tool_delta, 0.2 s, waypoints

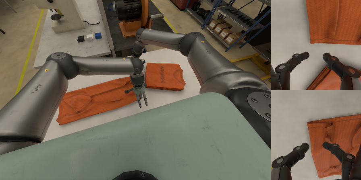R -43 639 491, -28 95 -16, 29 -8 -95, 30, tips 0 -24 145, 23 101 131, 0 23 147, -23 100 131. L 30 639 284, 8 100 5, -29 -3 96, 29, tips 0 25 145, 23 -103 129, 0 -22 146, -23 -103 129. Base. Camera 740, 0 90 44, 100 0 0

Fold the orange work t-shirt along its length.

R502500512500501499501t500500500i500503497m500500500r500503497 L503500512500500500499t500500500i500500500m500500500r500501501 B500501500
